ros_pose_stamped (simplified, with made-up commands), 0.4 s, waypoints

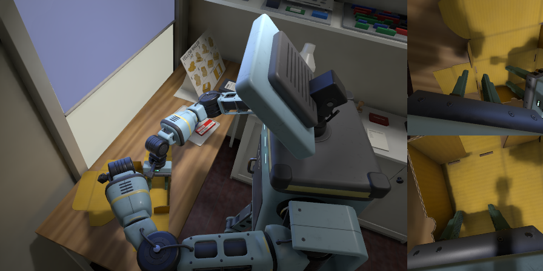R 445 -52 17, -5 28 -96, 98 18 0, 56. L 502 73 106, -3 -4 -100, -25 -97 4, 30. Base. Camera 256 494 987, 3 -67 -74, -99 -14 8
right_pose: {position: {x: 0.4454, y: -0.0524, z: 0.0169}, orientation: {x: -0.634, y: -0.759, z: -0.094, w: 0.110}}
right_gripper: {position: 0.0564}
left_pose: {position: {x: 0.5022, y: 0.0728, z: 0.1063}, orientation: {x: 0.991, y: -0.128, z: -0.014, w: 0.021}}
left_gripper: {position: 0.0305}
base: {forward: 0.0000, left: 0.0000, turn_left: 0.000}

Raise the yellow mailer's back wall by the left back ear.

right_pose: {position: {x: 0.4435, y: -0.0529, z: 0.0031}, orientation: {x: -0.632, y: -0.763, z: -0.090, w: 0.103}}
right_gripper: {position: 0.0563}
left_pose: {position: {x: 0.5418, y: 0.0840, z: 0.1042}, orientation: {x: 0.996, y: 0.079, z: -0.044, w: 0.005}}
base: {forward: -0.0003, left: -0.0003, turn_left: 0.000}
